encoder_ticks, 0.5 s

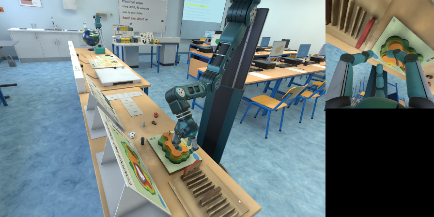R joints 13 22 73 42 -93 110, 496 -15 921, -13 9 -99, -45 -89 -2, 37, tips 0 -26 152, 23 13 152, -23 14 152. Torso joints 823. Base. Camera 1022 147 1407, -76 -43 -49, -53 85 7
2201,2303,2883,2528,995,3296,37,0,-26,152,23,13,152,-23,14,152,823,0,0,2048

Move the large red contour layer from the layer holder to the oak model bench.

2157,2345,2816,2531,1027,3351,36,0,-26,152,23,13,153,-23,13,153,823,0,0,2048
